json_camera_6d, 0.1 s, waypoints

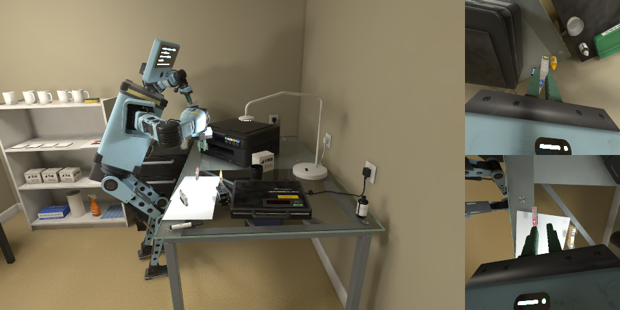R -173 -36 1413, -4 83 56, 97 -11 23, 18. L -319 -395 1894, 26 82 51, -65 -24 72, 12. Base. Camera 621, -3 -94 -34
{"right": {"position": [-0.173, -0.036, 1.413], "rotation": [-0.249, -0.551, 0.796, 0.968, -0.109, 0.227], "gripper": 0.018}, "left": {"position": [-0.319, -0.395, 1.894], "rotation": [-0.712, 0.520, -0.471, -0.652, -0.242, 0.719], "gripper": 0.012}, "base": [0.000, 0.000, 0.000]}

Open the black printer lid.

{"right": {"position": [-0.171, -0.036, 1.413], "rotation": [-0.248, -0.551, 0.796, 0.968, -0.104, 0.230], "gripper": 0.018}, "left": {"position": [-0.317, -0.395, 1.894], "rotation": [-0.712, 0.521, -0.471, -0.653, -0.243, 0.718], "gripper": 0.000}, "base": [-0.020, 0.001, 0.056]}
